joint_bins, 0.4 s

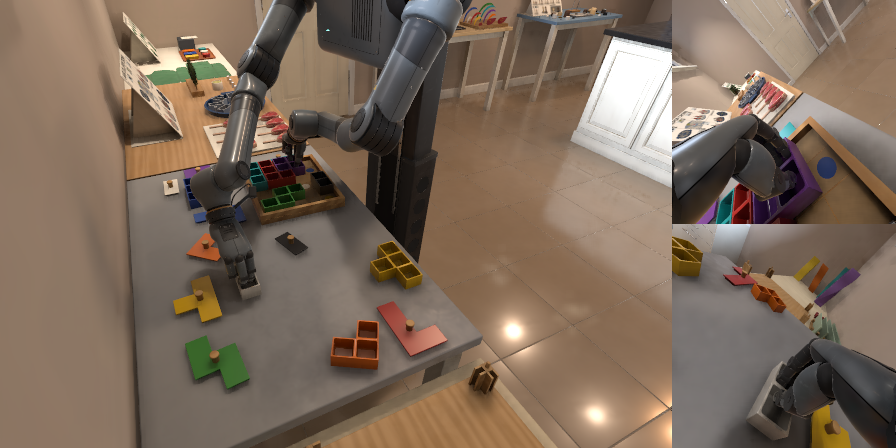R joints 47 0 -60 44 74 -37 -47, 551 137 31, 2 8 -100, 21 97 8, 0, tips 17 38 123, 24 55 125, 6 54 124, -13 40 64. L joints 37 11 -105 96 23 -32 3, 167 -217 50, 7 -13 -99, 36 93 -10, 17, tips 17 -31 123, 25 -66 124, 6 -63 125, -13 -42 61. Torso joints 889. Base. Camera 801 772 674, -50 -62 -61, -77 63 0

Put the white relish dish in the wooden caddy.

128 128 128 127 128 128 127 0 128 128 129 128 127 128 128 128 128 128 128 125 131 131 130 137 129 122 130 48 128 128 128 128 129 128 128 128 128 128 129 131 128 128 128 128
